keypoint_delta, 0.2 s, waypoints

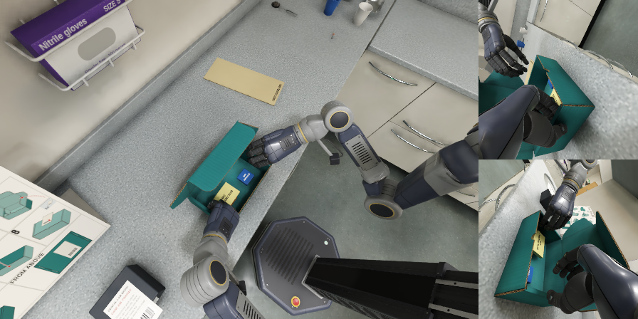R 100 585 265, -44 88 19, -73 -23 -64, 30, tips 15 26 124, 21 70 126, 4 71 125, -12 71 122, -27 73 109. L -24 636 94, -36 88 31, -65 0 -76, 3, tips 15 -37 124, 21 -55 125, 3 -54 124, -13 -54 120, -28 -52 109. Base. Camera 694, 6 91 40, 100 -6 0

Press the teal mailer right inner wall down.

R498505503505496516507506499t500499500i500500500m500498500r500499500l500499500 L500500500503500503498500496t502460477i498524487m502515491r501503499l500500500 B500500500
